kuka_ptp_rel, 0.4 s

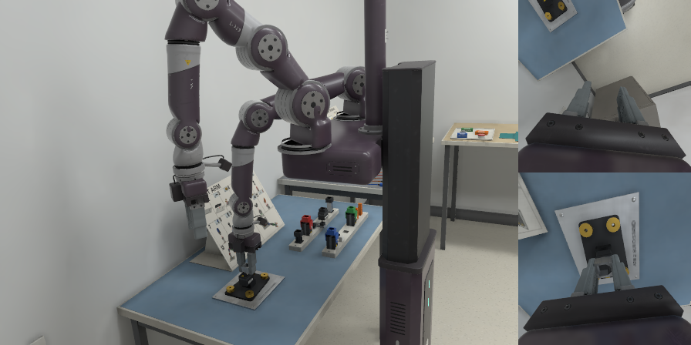R joints -45 98 -6 80 -1 8 -44, 333 86 74, 0 -1 -100, -100 0 0, 28. L joints 52 35 2 135 2 8 -3, 236 414 372, 0 -1 -100, -78 62 -1, 48. Torso joints 901. Base. Camera -364 1106 762, 50 -82 -29, -86 -50 -8

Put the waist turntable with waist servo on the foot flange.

R: PTP_REL {A1 0.04, A2 0.31, A3 -0.02, A4 -0.30, A5 0.19, A6 0.03, A7 -0.20}
R: GRIP(67.6)
L: PTP_REL {A1 -0.01, A2 0.07, A3 0.06, A4 0.02, A5 0.04, A6 -0.16, A7 -0.03}
